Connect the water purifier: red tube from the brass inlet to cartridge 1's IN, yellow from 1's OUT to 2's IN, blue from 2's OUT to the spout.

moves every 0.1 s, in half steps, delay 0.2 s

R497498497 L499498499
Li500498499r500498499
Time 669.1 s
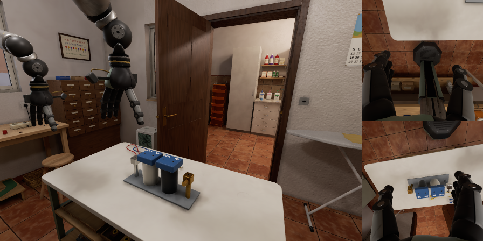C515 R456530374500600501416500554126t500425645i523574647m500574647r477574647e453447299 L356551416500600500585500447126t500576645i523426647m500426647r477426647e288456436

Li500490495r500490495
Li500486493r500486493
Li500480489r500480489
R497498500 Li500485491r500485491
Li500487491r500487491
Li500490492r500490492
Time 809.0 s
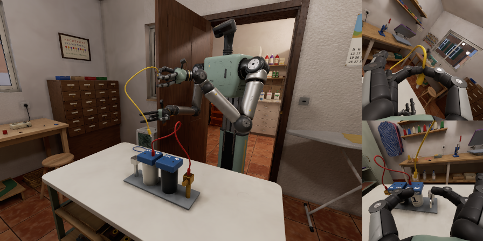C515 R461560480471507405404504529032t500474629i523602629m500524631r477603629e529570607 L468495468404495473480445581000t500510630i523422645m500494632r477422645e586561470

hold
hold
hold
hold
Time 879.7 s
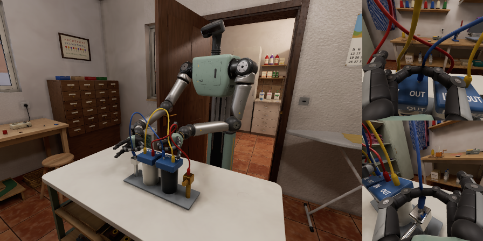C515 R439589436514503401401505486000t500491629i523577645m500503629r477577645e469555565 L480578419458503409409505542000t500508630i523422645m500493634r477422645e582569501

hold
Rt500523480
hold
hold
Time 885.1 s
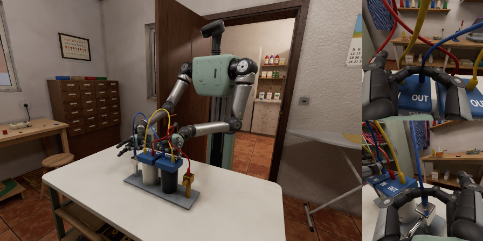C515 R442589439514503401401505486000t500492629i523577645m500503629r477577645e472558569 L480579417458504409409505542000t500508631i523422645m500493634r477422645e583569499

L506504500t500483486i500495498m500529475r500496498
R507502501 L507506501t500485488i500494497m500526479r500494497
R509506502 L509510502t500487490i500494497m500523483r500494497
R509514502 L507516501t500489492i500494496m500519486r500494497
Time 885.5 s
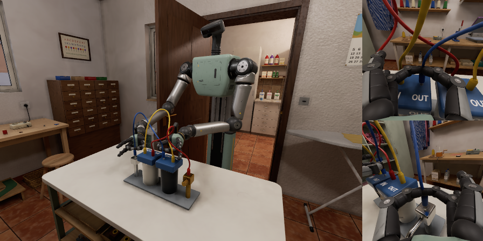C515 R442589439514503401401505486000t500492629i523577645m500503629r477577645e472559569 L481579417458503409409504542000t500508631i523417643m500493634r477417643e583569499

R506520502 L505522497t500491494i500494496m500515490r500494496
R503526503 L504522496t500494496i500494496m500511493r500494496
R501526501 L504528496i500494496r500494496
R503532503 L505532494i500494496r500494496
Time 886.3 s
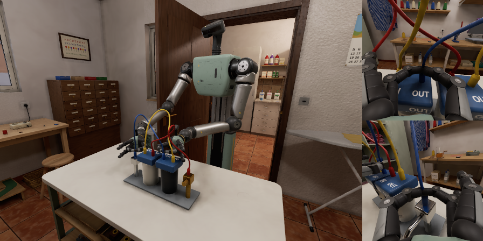C515 R442592439514501401401503486000t500492629i523577645m500503629r477577645e471557566 L481581417458501409409503542000t500509631i523405635m500493634r477404635e582569499

Rm500466465 Lr500498498
Lr500498498
Li500498498
R502534504 L505532494
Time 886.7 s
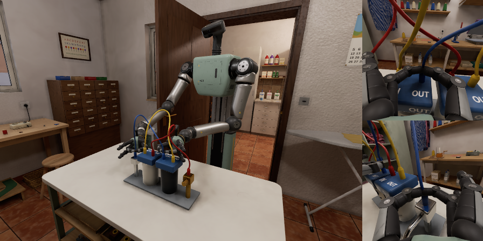C515 R442592439514501401401503486000t500492629i523577645m500503629r477577645e470556566 L481581417458501409409503542000t500509631i523402634m500493634r477405635e582569499

R503520503 L505520497
R503508503 L505508497
R504498501 L504500498
R504492501 L506494500
R506492502
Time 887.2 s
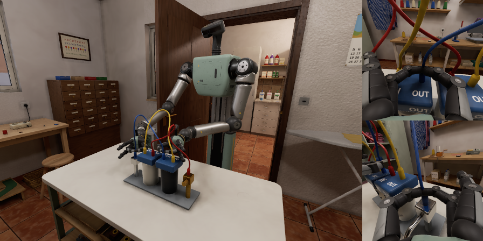C515 R442592439514503401401504486000t500492629i523577645m500503629r477577645e472558568 L481581417458503409409504542000t500509631i523404635m500493634r477405635e583569500

hold
hold
Li500497498r500497498
Rt500519484i500504498m500471473r500504499 Lt500497497m500507495
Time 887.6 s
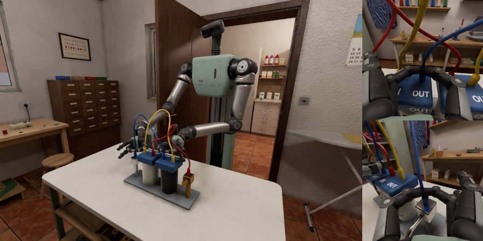C515 R442592439514504401401505486000t500492629i523577645m500503629r477577645e472559569 L481581417458504409409505542000t500509631i523404635m500493633r477405635e584569500

Rt500505494i500514492m500489490r500511494 Lt500504498i500496497m500498496r500496497
Rt500491501i500518489m500510500r500518490 Lt500510500i500495496m500490497r500495496
Rt500487500i500517489m500516501r500517489 Lt500511499i500496496m500487498r500495496
Rt500486501i500512491m500518502r500512491
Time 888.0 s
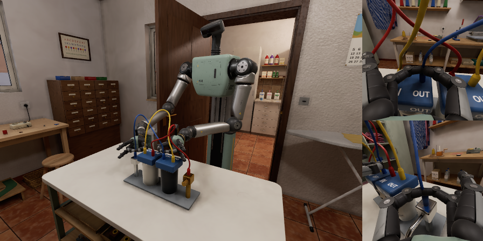C515 R442592439514503401401505486000t500491628i523585642m500503629r477584642e473559569 L481581417458504409409505542000t500511629i523401632m500493631r477401633e584569500

Ri500508494m500515501r500509493
Rt500496500i500506495m500512501 Lm500498500
Rt500499500m500502501
Rt500501500m500497500r500501499
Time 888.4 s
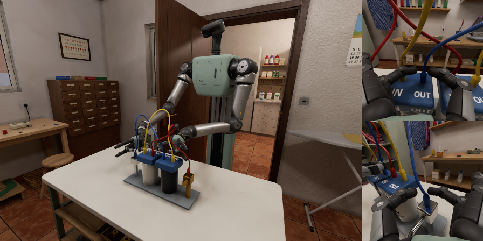C515 R443591439514503401401505486025t500479629i523600631m500521630r477600631e473559569 L482580417458504409409505542021t500520629i523398629m500481630r477399630e584569500

Rm500495500
hold
hold
hold
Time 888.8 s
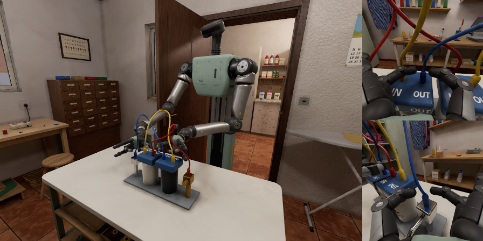C515 R443591439514503401401505486024t500479628i523603629m500520630r477602629e473559569 L481581417458504409409505542022t500521629i523398629m500481630r477399630e583569500

hold
L503498503
R502498504 L503498505
R501496511 L505498510
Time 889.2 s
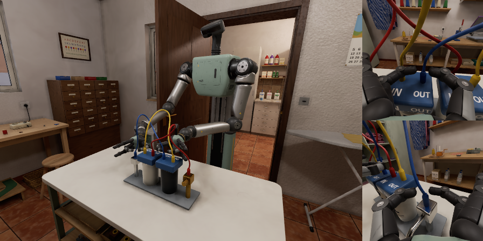C515 R443591439514503401401505486023t500479629i523603629m500519630r477602629e473559569 L481580417458504409409505542022t500521629i523398629m500481630r477399630e584569500

R500496518 L508498515
R499496528 L513496525
R498494538 L519494536e516502509
R496492550 L523492547
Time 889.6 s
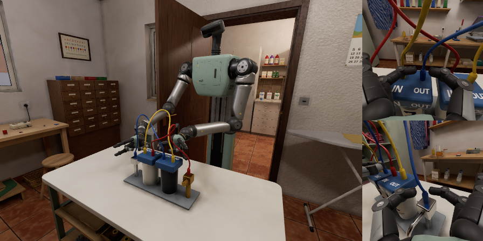C515 R442591443514504401401505486023t500479629i523603629m500519630r477602629e473560573 L483580420458504409409505542022t500521629i523398629m500481630r477399630e585570502

R494492561 L528492556
R489486570499506501500 L532488566499504499500
R482478575497514503500e526518576 L533484572496510499500
R484466579498522506500 L541472566496518499500
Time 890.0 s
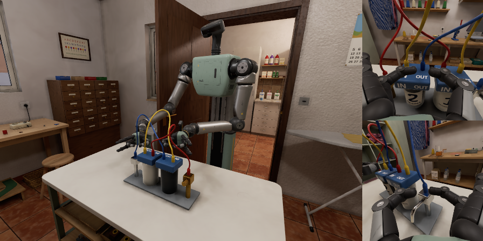C515 R440589456512504401401505488023t500479629i523603629m500519630r477602629e476563585 L488579432457504410410505543022t500521629i523398629m500481630r477399630e592571507

R487454582496526507500 L553456549496524496500
R495446581496530507500 L564446527494528495500e619482450
R502444579498530509500 L568442507493530496500e624466426
R506444580498528509500 L570440493491530498500
